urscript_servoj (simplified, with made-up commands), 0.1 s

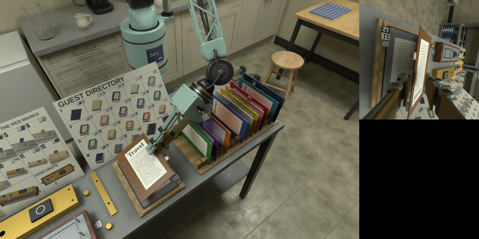R joints 10 53 88 -70 55 42, 892 -422 986, 0 -79 -62, 0 -62 79, 30. Torso joints 155. Base. Camera 1310 -580 1618, -56 36 -74, 57 82 -4
servoj([0.1788, 0.9323, 1.5370, -1.2293, 0.9675, 0.7306])
rq_move(211)
set_torso([0.155])
set_base([0.000, 0.000, 0.0000])

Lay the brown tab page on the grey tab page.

servoj([0.2036, 0.9220, 1.5215, -1.1332, 0.9025, 0.6370])
